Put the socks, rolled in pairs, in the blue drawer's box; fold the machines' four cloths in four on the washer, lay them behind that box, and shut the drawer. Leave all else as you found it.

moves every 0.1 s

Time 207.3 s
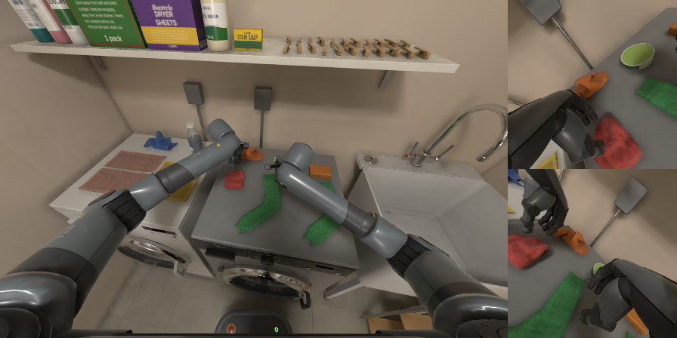C545 R528631365500600500498500600037t516520623i526574625m506574625r485574621e589602276 L479632384496598481481481404037t517480623i526427624m506426624r485426621e422586297 E500546

R524500500t500504500i500496500m500495500r500495500 L514495471503509499500t500495500i500504500m500505500r500505500
R529499498i500496500 L516495465503510499500t500499500i500499500m500500501
R530499499501500500500t501504500i500499500m500499500 L517495465503510498500t500494500i500502500m500501500
R529500500t501509498i500496499m500498499 L516496467503510498500t500499500m500501500
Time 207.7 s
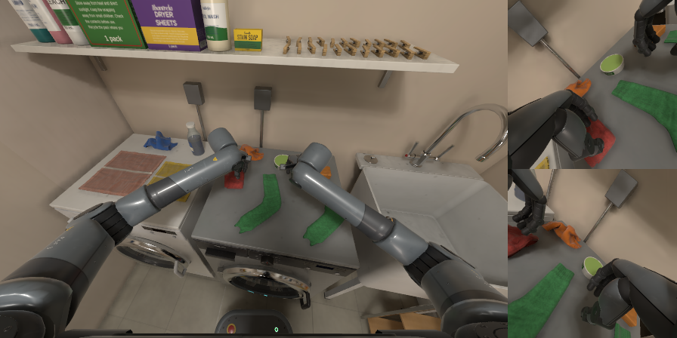C545 R541631365500600500499500600029t517525623i526570624m506569625r485569621e596601271 L486630369496599487466487407030t517476623i526429624m506429625r485430621e414590291 E500546

R528500500t500501500i500499500m500499500e517492489 L516496467503511499500t500496499m500503499e487504489
R528500500m500500499 L517496467503511499500t501490498i500506499m500505499e488503490
R529500500m500501500 L518496468503510498500t500499500i500500501m500501500
R529500499 L519497469503509498500t500496500i500502500m500501500
